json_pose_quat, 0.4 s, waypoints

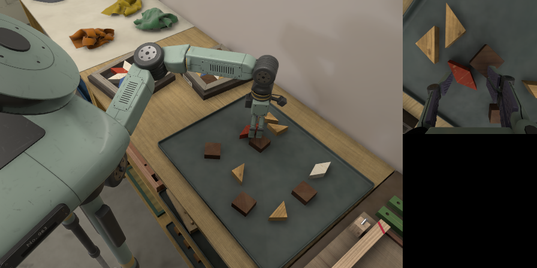R 686 -260 65, 0 0 -100, -88 -47 0, 68. Base. Camera -35 -512 882, 54 36 -76, 55 -83 -1
{"arm": {"position": [0.686, -0.260, 0.065], "rotation": [0.002, -0.857, 0.516, 0.000], "gripper": 0.068}, "base": [0.000, 0.000, 0.000]}

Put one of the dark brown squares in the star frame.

{"arm": {"position": [0.672, -0.282, 0.065], "rotation": [0.002, -0.716, 0.698, -0.001]}}
